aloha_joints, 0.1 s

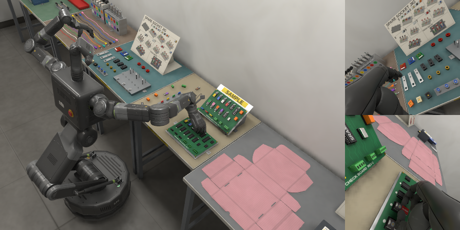R joints -41 116 30 92 73 -86 119, 451 -565 25, 0 0 -100, -12 -99 0, 4, tips 18 33 107, 19 59 108, 6 45 63, -10 42 56, -22 42 51. L joints 116 92 -66 116 93 -95 24, 360 431 237, 0 0 -100, -100 0 0, 96, tips 15 12 123, 21 -106 124, 4 -106 125, -13 -107 122, -28 -104 102. Torso joints 215. Base. Camera -560 -1250 1346, 53 47 -70, 70 -71 5
[2.024, 1.609, -1.150, 2.025, 1.628, -1.663, 0.424, 1.00, 0.015, 0.012, 0.123, 0.021, -0.106, 0.124, 0.004, -0.106, 0.125, -0.013, -0.107, 0.122, -0.028, -0.104, 0.102, -0.708, 2.018, 0.520, 1.600, 1.279, -1.504, 2.081, 0.04, 0.018, 0.033, 0.107, 0.019, 0.059, 0.108, 0.006, 0.045, 0.063, -0.010, 0.042, 0.056, -0.022, 0.042, 0.051, 0.215, 0.000, 0.000, 0.000]

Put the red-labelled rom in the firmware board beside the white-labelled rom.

[2.024, 1.609, -1.150, 2.025, 1.628, -1.663, 0.424, 1.00, 0.015, 0.012, 0.123, 0.021, -0.106, 0.124, 0.004, -0.106, 0.125, -0.013, -0.107, 0.122, -0.028, -0.104, 0.102, -0.718, 2.021, 0.519, 1.598, 1.278, -1.496, 2.088, 0.00, 0.019, 0.041, 0.102, 0.020, 0.050, 0.104, 0.006, 0.045, 0.063, -0.010, 0.041, 0.056, -0.021, 0.041, 0.052, 0.215, 0.000, 0.000, 0.000]
